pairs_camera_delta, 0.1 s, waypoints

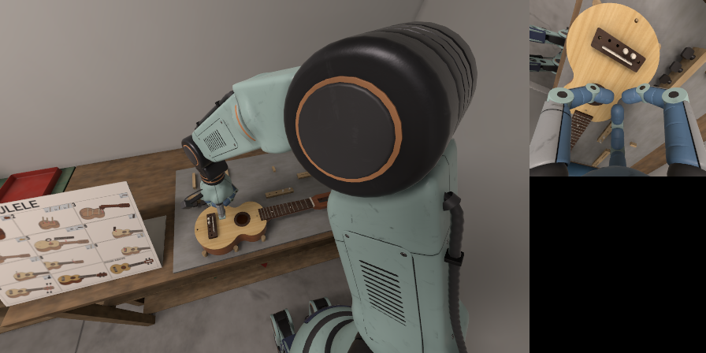R -135 99 614, -2 65 76, -26 -74 62, 13, tips 0 -14 133, 13 7 133, -13 7 133. Base. Camera 667, 0 -64 -77

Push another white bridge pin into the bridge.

position x=+71 y=-36 z=+30 rotation rx=-0.1 ry=+0.2 rz=-0.1 grip=+1 thumb thumb_x=+0 thumb_y=+1 thumb_z=+0 index index_x=+0 index_y=+0 index_z=+0 middle middle_x=+0 middle_y=+0 middle_z=+0 | base forward=+0 left=+0 turn_left=+0.0
